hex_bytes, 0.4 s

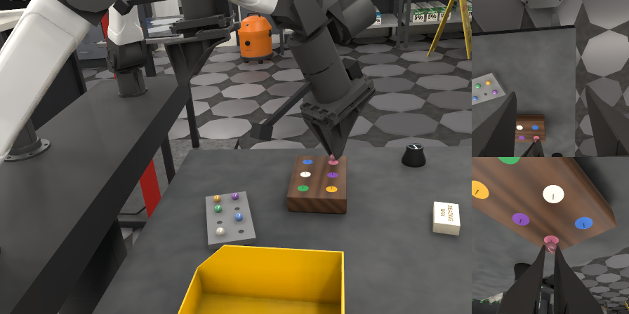R 124 316 608, 39 90 19, -47 2 88, 11. L -103 196 711, 6 100 -4, 16 3 99, 75. Camera 363, -5 45 89, 99 10 0

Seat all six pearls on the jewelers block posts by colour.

813801823800807800E36800800800800800800000
